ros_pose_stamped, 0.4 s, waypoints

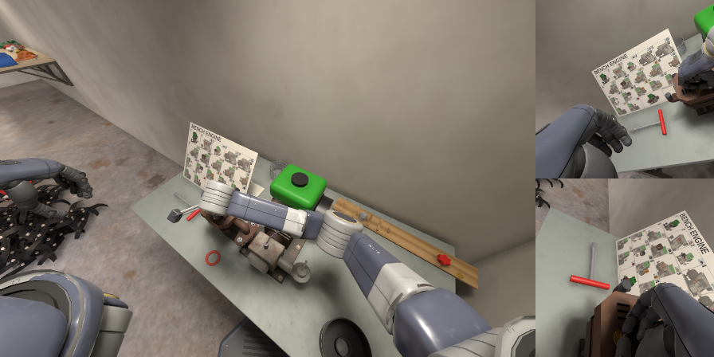R 432 219 186, 0 1 -100, 84 55 0, 0, tips 18 36 106, 19 57 108, 6 43 67, -10 40 60, -21 40 54. L 297 436 412, 0 -1 -100, -99 17 0, 35, tips 15 -22 124, 21 -72 126, 4 -72 125, -13 -73 121, -28 -74 110. Base. Head 5 47. Camera 112 9 722, 68 5 -73, 8 -100 0
right_pose: {position: {x: 0.4325, y: 0.2190, z: 0.1859}, orientation: {x: -0.477, y: -0.879, z: -0.003, w: 0.003}}
right_gripper: {position: 0.0000}
right_thumb: {thumb_x: 0.0175, thumb_y: 0.0357, thumb_z: 0.1057}
right_index: {index_x: 0.0185, index_y: 0.0567, index_z: 0.1075}
right_middle: {middle_x: 0.0065, middle_y: 0.0432, middle_z: 0.0674}
right_ring: {ring_x: -0.0096, ring_y: 0.0398, ring_z: 0.0598}
right_little: {little_x: -0.0208, little_y: 0.0404, little_z: 0.0543}
left_pose: {position: {x: 0.2968, y: 0.4359, z: 0.4123}, orientation: {x: 0.644, y: -0.765, z: 0.002, w: 0.003}}
left_gripper: {position: 0.0352}
left_thumb: {thumb_x: 0.0147, thumb_y: -0.0218, thumb_z: 0.1241}
left_index: {index_x: 0.0211, index_y: -0.0722, index_z: 0.1256}
left_middle: {middle_x: 0.0043, middle_y: -0.0719, middle_z: 0.1252}
left_ring: {ring_x: -0.0127, ring_y: -0.0729, ring_z: 0.1214}
left_little: {little_x: -0.0279, little_y: -0.0744, little_z: 0.1097}
base: {forward: 0.0000, left: 0.0000, turn_left: 0.000}
head: {pan: 0.080, tilt: 0.821}

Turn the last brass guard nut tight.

right_pose: {position: {x: 0.4326, y: 0.2191, z: 0.1851}, orientation: {x: -0.366, y: -0.931, z: 0.004, w: -0.001}}
right_gripper: {position: 0.0049}
right_thumb: {thumb_x: 0.0177, thumb_y: 0.0316, thumb_z: 0.1063}
right_index: {index_x: 0.0186, index_y: 0.0599, index_z: 0.1074}
right_middle: {middle_x: 0.0065, middle_y: 0.0432, middle_z: 0.0699}
right_ring: {ring_x: -0.0097, ring_y: 0.0399, ring_z: 0.0614}
right_little: {little_x: -0.0209, little_y: 0.0393, little_z: 0.0557}
left_pose: {position: {x: 0.2963, y: 0.4355, z: 0.4127}, orientation: {x: 0.650, y: -0.760, z: 0.000, w: 0.001}}
left_thumb: {thumb_x: 0.0150, thumb_y: -0.0214, thumb_z: 0.1249}
left_index: {index_x: 0.0210, index_y: -0.0721, index_z: 0.1257}
left_middle: {middle_x: 0.0043, middle_y: -0.0715, middle_z: 0.1254}
left_ring: {ring_x: -0.0127, ring_y: -0.0730, ring_z: 0.1213}
left_little: {little_x: -0.0285, little_y: -0.0737, little_z: 0.1095}
base: {forward: 0.0000, left: -0.0001, turn_left: 0.000}
